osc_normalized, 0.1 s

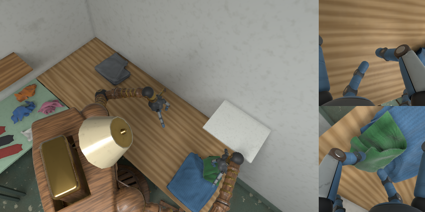R 754 -245 948, -6 8 -99, -60 79 10, 45, tips 0 -33 179, 144 0 159, 0 32 179, -145 0 159. L 572 317 1027, 39 -16 -91, 84 -34 42, 30, tips 0 25 179, 144 0 160, 0 -25 179, -146 0 158. Base. Camera 114 -361 2520, 26 42 -87, 90 -44 6

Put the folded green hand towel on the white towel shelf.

[0.003, 0.002, -0.004, 0.000, 0.004, -0.008, 0.54, 0.000, 0.000, 0.000, 0.000, 0.000, 0.000, 0.000, 0.000, 0.000, 0.000, 0.000, 0.000, 0.000, 0.000, 0.000, 0.000, 0.000, 0.000, 0.69, 0.000, 0.000, 0.000, 0.000, 0.000, 0.000, 0.000, 0.000, 0.000, 0.000, 0.000, 0.000, 0.000, 0.000, 0.000]
